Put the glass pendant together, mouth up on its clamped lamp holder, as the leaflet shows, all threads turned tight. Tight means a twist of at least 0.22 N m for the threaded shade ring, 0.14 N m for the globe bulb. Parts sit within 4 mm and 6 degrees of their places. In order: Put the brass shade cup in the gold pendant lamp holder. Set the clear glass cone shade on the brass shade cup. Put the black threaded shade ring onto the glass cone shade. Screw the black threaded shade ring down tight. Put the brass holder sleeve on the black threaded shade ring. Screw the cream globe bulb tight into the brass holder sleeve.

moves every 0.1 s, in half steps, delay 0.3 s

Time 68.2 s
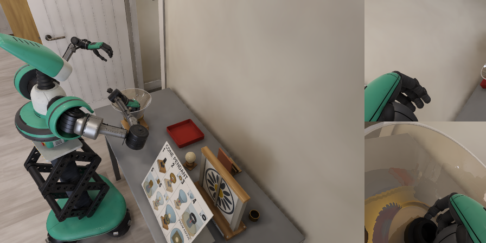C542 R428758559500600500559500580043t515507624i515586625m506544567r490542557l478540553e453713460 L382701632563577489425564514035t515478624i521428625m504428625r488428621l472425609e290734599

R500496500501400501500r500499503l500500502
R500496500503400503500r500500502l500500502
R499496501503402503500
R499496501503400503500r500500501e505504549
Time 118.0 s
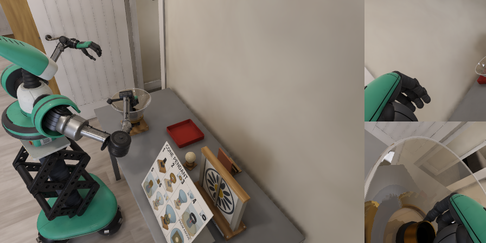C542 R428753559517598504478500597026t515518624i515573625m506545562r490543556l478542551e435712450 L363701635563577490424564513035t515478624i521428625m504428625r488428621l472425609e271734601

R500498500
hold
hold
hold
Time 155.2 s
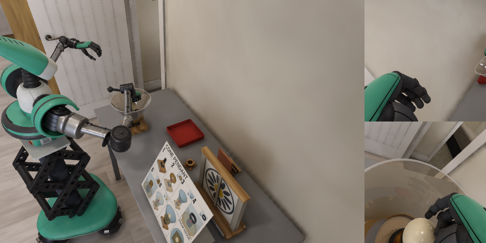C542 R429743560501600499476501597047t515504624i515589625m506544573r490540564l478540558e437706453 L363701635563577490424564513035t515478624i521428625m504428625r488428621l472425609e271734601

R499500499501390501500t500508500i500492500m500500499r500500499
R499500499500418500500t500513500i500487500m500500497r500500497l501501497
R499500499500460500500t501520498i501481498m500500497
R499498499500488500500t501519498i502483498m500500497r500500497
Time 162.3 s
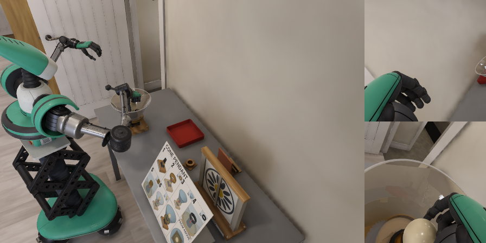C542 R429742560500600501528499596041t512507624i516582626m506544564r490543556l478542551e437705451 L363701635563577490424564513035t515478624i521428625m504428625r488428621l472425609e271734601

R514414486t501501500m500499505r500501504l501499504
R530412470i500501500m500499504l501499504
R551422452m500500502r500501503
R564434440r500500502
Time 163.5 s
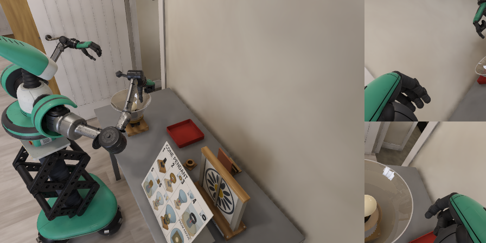C542 R456706535499600501529499596048t515504624i515589626m506544574r490540566l479539560e433692435 L363701635563577489424564513035t515478624i521428625m504428625r488428621l472425609e271734601

hold
hold
hold
hold
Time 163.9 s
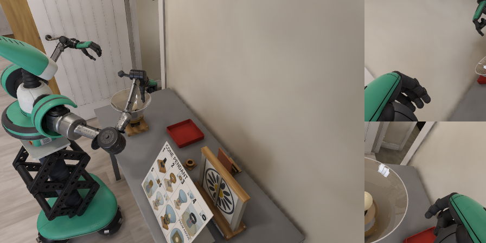C542 R457706534499600501529499596048t515504624i515589626m506544574r490540566l479539560e433691435 L363701635563577490424564513035t515478624i521428625m504428625r488428621l472425609e271734601

hold
hold
hold
hold
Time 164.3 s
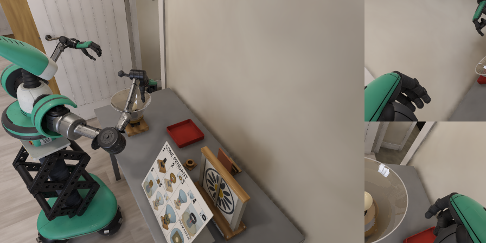C542 R457706534499600501529499596048t515504624i515589626m506544574r490540566l479539560e433691435 L363701635563577490424564513035t515478624i521428625m504428625r488428621l472425609e271734601

hold
hold
hold
hold
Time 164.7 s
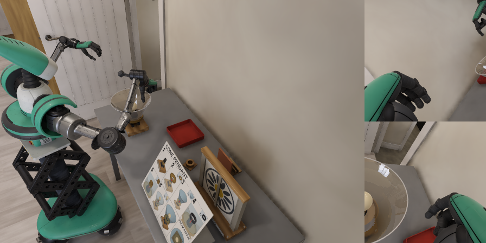C542 R457706534499600501529499596048t515504624i515589626m506544574r490540566l479539560e433691435 L363701635563577490424564513035t515478624i521428625m504428625r488428621l472425609e271734601

done
